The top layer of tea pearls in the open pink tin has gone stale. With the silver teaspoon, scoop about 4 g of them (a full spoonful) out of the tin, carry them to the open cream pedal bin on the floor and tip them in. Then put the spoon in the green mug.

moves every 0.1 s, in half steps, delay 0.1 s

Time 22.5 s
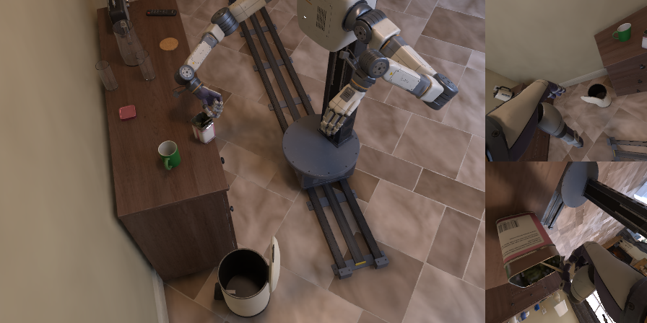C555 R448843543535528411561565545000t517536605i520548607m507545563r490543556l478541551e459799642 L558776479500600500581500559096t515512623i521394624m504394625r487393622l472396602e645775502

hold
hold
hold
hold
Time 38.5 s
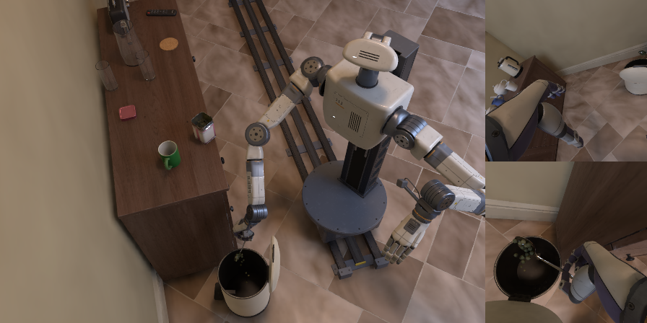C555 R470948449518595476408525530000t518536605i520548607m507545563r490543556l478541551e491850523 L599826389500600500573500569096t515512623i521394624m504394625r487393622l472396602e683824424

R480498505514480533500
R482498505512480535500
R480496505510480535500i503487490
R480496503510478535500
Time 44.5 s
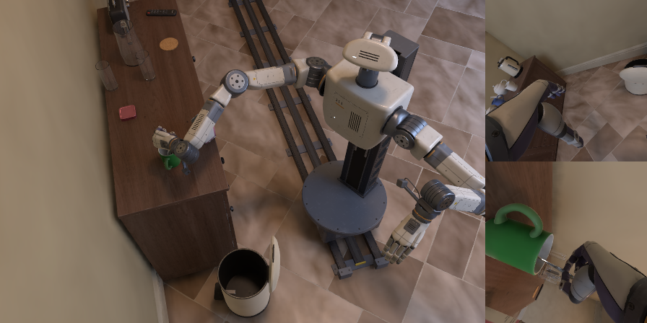C555 R396839522494538592400498494000t518536605i520548607m507545562r490543556l478541551e470795543 L599826389500600500573500569096t515512623i521394624m504394625r487393622l472396602e683824423

R500532496
R500526496
R500518498
hold
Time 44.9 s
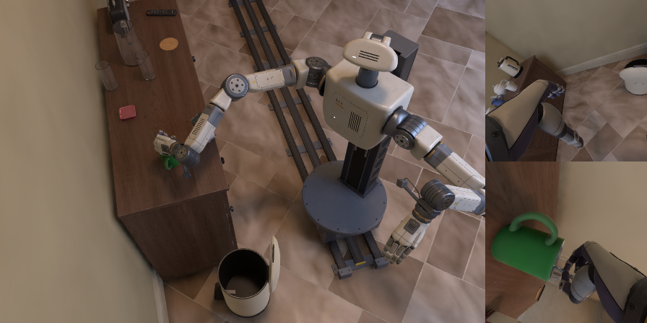C555 R396844522494539592400498494000t518536605i520548607m507545562r490543556l478541551e470798541 L599826389500600500573500569096t515512623i521394624m504394625r487393622l472396602e683824424

hold
hold
Rt501507497i502493495
Rt500501500i500499500
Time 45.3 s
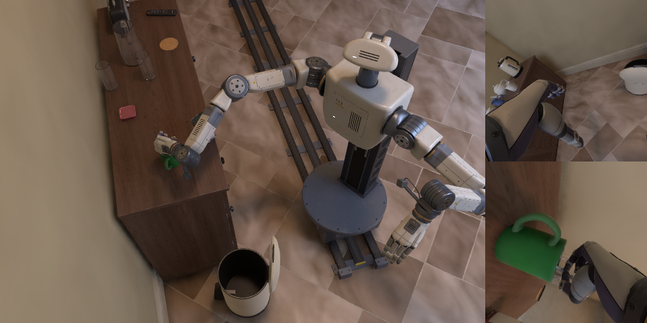C555 R396845522494539592400498494000t518536605i520548607m507545562r490543556l478541551e470799541 L599826389500600500573500569096t515512623i521394624m504394625r487393622l472396602e683824424

Rt500498500i500502501
Rt500496500i499504501
Rt500490499i498516500m500500502r500499502l500499502
Rt499484500i497523499m500497504r501497503l501497503
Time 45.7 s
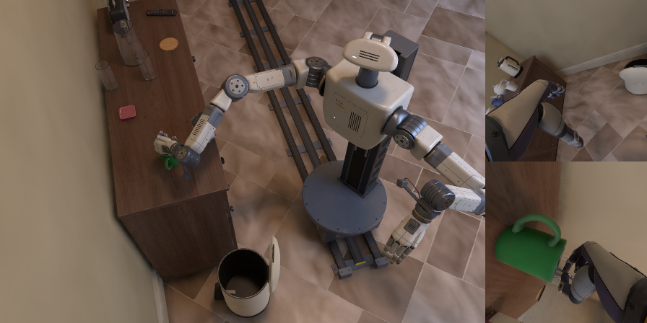C555 R396845522494539592400498494004t518530606i519554608m507545563r490543556l478541552e470799541 L599826389500600500573500569096t515512623i521394624m504394625r487393622l472396602e683824424

Rt499490500i498517500m500499507r500499505l501498505
Rt499499500i499507500m500500506r500499503
Rt500503500m500500506r500500502l501500503
Rm500500505r500501503l500500502
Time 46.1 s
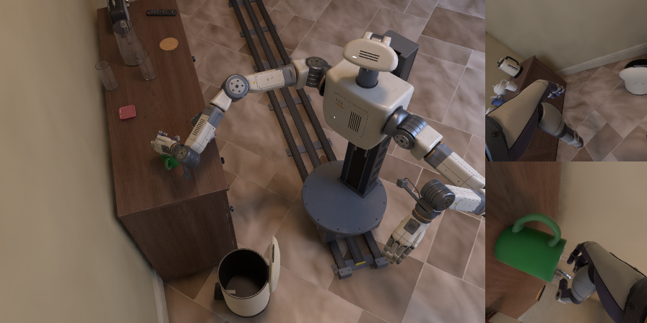C555 R396845522494539592400498494020t517522606i517571608m507544570r490541561l479539556e470799541 L599826389500600500573500569096t515512623i521394624m504394625r487393622l472396602e683824424

R500498496r500501503
R501492490r500500502l500500502
R501480478r500500502
R502466468l501500502
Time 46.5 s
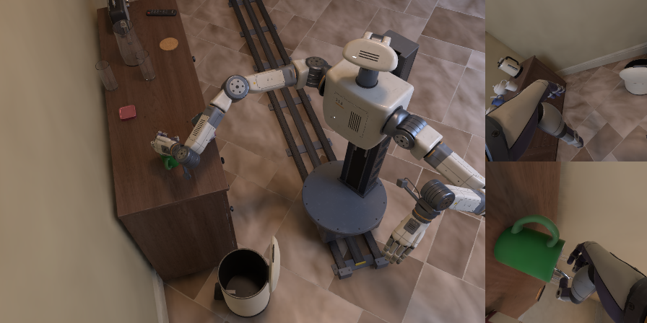C555 R396844520494539592400498494018t517524606i517570608m507543574r490541564l478539558e471799540 L599826389500600500573500569096t515512623i521394624m504394625r487393622l472396602e683824424

R504450460r500499501
R505434456r500499501
R503420456
R503414458
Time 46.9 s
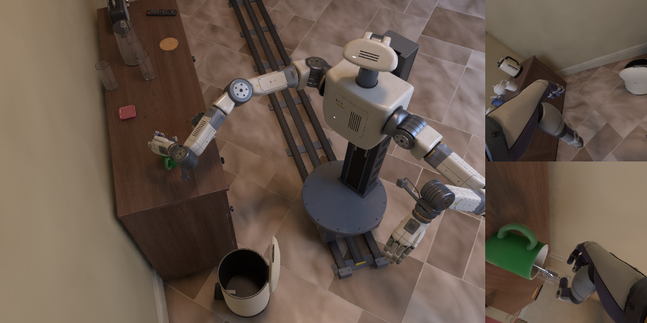C555 R397833512494539592400498494018t517524606i517570608m507543574r490541565l479539560e474797533 L599826389500600500573500569096t515512623i521394624m504394625r487393622l472396602e683824423

R502422464
R502442474
R501468486
R500486494
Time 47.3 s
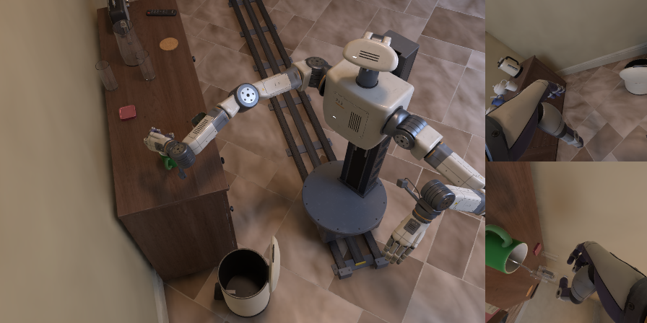C555 R397818506494539592400498494018t517524606i517570608m507543574r490541566l479539560e480794523 L599826389500600500573500569096t515512623i521394624m504394625r487393622l472396602e683824423

hold
hold
hold
hold
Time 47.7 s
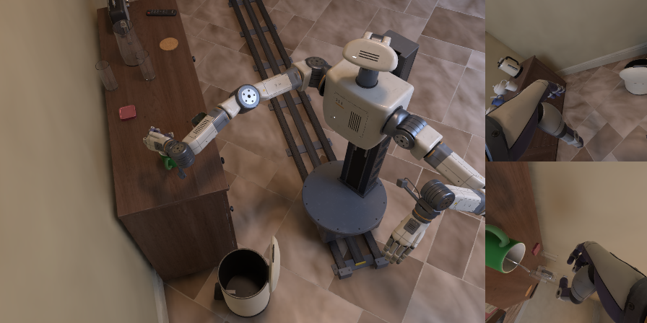C555 R397818505494539592400498494018t517524606i517570608m507543574r490541566l479539560e480795523 L599826389500600500573500569096t515512623i521394624m504394625r487393622l472396602e683824424

hold
hold
hold
hold
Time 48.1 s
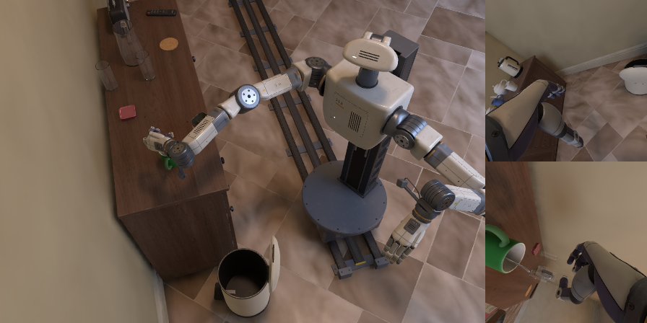C555 R397818505494539592400498494018t517524606i517570608m507543574r490541566l479539560e480795523 L599826389500600500573500569096t515512623i521394624m504394625r487393622l472396602e683824424

hold
hold
hold
hold
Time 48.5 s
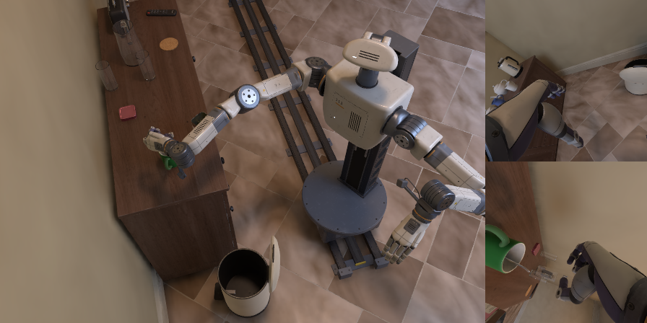C555 R397818505494539592400498494018t517524606i517570608m507543574r490541566l479539560e480795523 L599826389500600500573500569096t515512623i521394624m504394625r487393622l472396602e683824424

hold
hold
hold
hold
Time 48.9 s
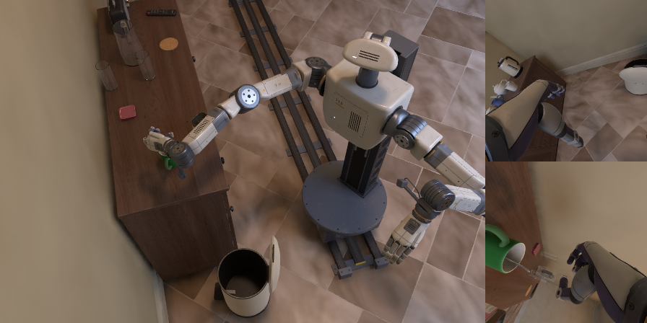C555 R397818505494539592400498494018t517524606i517570608m507543574r490541566l479539560e480795523 L599826389500600500573500569096t515512623i521394624m504394625r487393622l472396602e683824424

done
